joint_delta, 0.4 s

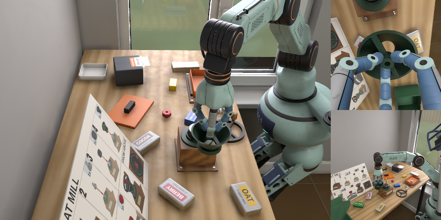R joints -43 34 51 -7 89 -86, 441 394 211, -1 -1 -100, -63 78 0, 15, tips 0 -13 146, 15 9 147, -15 8 148. Torso joints 216. Base. Camera 725 1061 792, -19 -78 -59, -98 22 3

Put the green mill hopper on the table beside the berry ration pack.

R513506649501339420485t500512494i484491491m520490489 B500500500
